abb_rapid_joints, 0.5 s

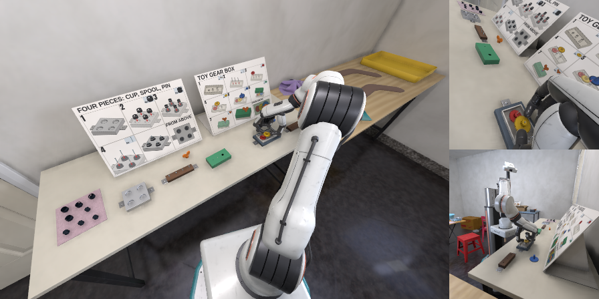R joints 38 34 82 9 96 -134, 570 -229 23, -12 10 -99, 53 85 2, 14, tips 24 41 155, 25 90 156, 9 62 96, -14 58 86, -30 57 77. Torso joints 358. Base. Head -15 49. Camera 17 135 622, 64 -17 -75, -25 -97 0
MoveAbsJ [37.8,34.0,81.8,8.6,96.0,-133.8], vmax, fine, tool0;
g_MoveTo 13.8;
Set_thumb [24.2,41.2,154.5];
Set_index [24.6,90.2,156.1];
Set_middle [9.2,62.4,96.1];
Set_ring [-13.8,58.4,85.6];
Set_little [-30.2,56.8,77.3];
Set_torso [357.6];
Set_base [0.0,0.0,0.0];
Set_head [-14.5,48.7];

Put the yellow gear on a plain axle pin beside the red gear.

MoveAbsJ [37.8,34.2,82.3,9.0,95.1,-134.0], vmax, fine, tool0;
g_MoveTo 11.1;
Set_thumb [24.3,43.2,154.1];
Set_index [24.5,88.0,155.2];
Set_middle [9.2,62.4,95.5];
Set_ring [-13.9,58.5,85.8];
Set_little [-30.0,57.6,76.8];
Set_base [-0.1,0.0,0.0];
